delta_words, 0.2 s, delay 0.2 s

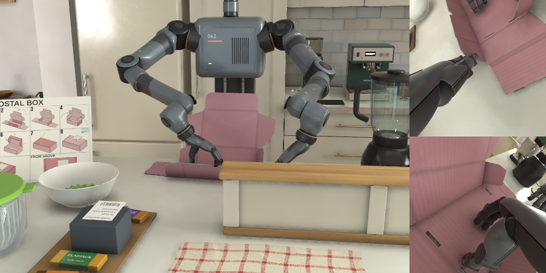R -11 582 1626, 0 100 -1, 100 0 0, 58, tips 18 10 124, 27 84 124, 6 84 124, -16 85 121. L 281 564 1453, 26 96 -3, 96 -26 -6, 28, tips 57 -103 74, 33 -143 96, 6 -153 101, -22 -145 96. Base. Camera 1515, 0 27 96, 100 2 0

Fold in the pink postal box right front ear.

R left 2 down 10 tipaway 0 close 1t500500501i500500500m500499500r500500500 L right 11 up 7 away 45 ccw 2 tipleft 2 close 1i500500500m500500500r500499499
